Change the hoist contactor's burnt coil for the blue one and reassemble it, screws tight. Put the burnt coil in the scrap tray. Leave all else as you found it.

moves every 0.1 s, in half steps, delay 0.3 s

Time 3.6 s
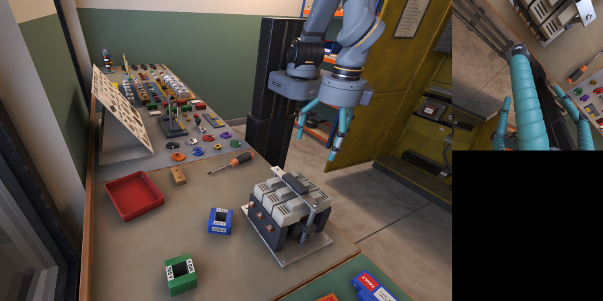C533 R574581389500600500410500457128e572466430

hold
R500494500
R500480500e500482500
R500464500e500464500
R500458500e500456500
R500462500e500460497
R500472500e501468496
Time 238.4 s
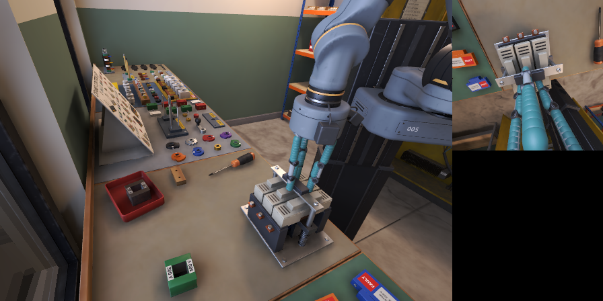C533 R547584350501600500418500557036e576459353

R503498496502500500500
R498498498
R496500497
R494500501
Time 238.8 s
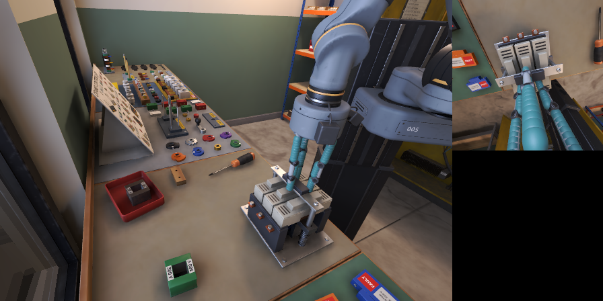C533 R547584350501600500418500557036e576459353

R495500503
R497500506
R499498506
R501498504
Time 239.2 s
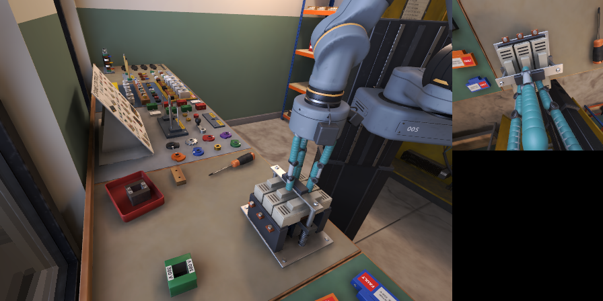C533 R547584350501600501418500557036e576459352

R504498503500500500500
R506500501
R504500499
R503498496
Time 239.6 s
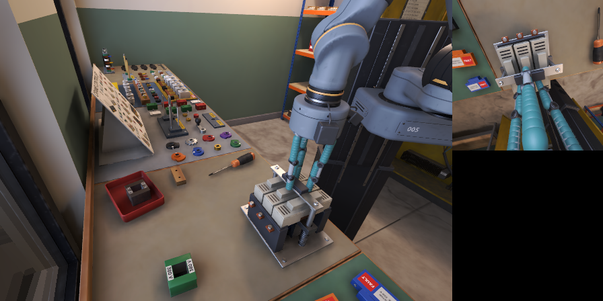C533 R547584350501600500418500557036e576459353

R501498494
R497500495
R496500497
R498500500
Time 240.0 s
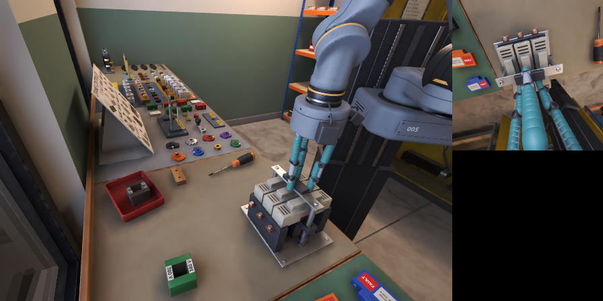C533 R547584350501600501418500557036e576459353

R500498502
hold
R500500502
R500500502
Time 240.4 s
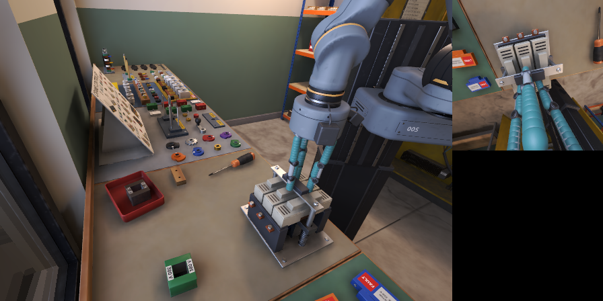C533 R547584350501600501418500557036e576459352

hold
hold
R500502500
R500504500
R500504500
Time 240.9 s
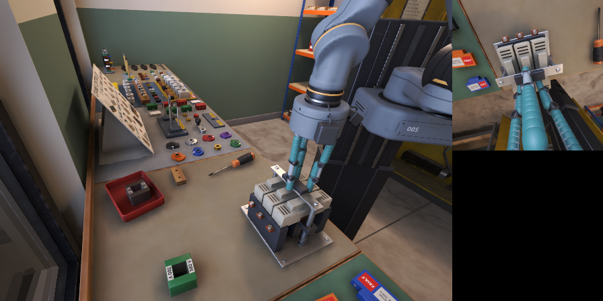C533 R547584350501600501418500557036e576459353

R500502500
hold
hold
R500502500502500498512
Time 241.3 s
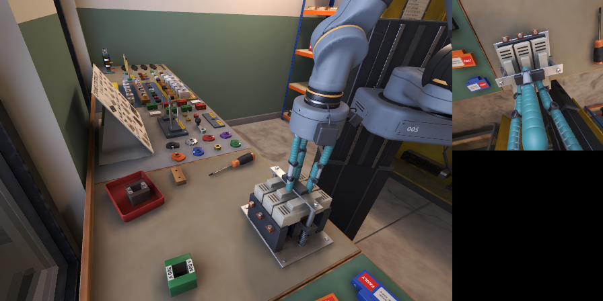C533 R547584350501600500418501557036e575459353

hold
hold
hold
hold
hold
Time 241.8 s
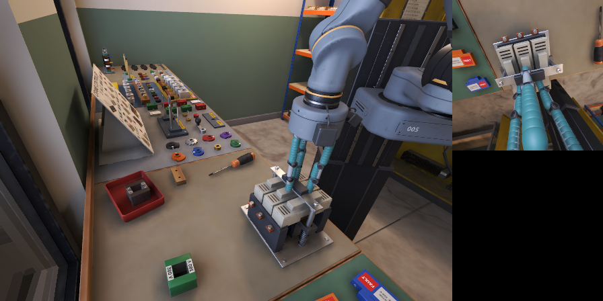C533 R547585350502600501418501557042e575460353

R500484500
R500454500
R502448500
R502472500
